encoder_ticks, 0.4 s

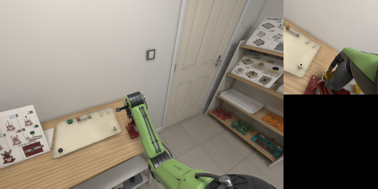R joints 30 5 101 -94 7, 608 -198 1050, 2 -1 -100, 99 -14 2, 16, tips 14 26 125, 18 68 125, 7 45 70, -10 42 62. Torso joints 812. Base. Camera 127 -40 1581, 71 -36 -61, -46 -89 0
2392,2106,3198,984,2124,16,14,26,125,18,68,125,7,45,70,-10,42,62,812,0,0,2048

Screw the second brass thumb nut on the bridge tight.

2392,2106,3198,984,2124,0,2,38,124,29,57,125,7,45,69,-10,42,62,812,0,0,2048
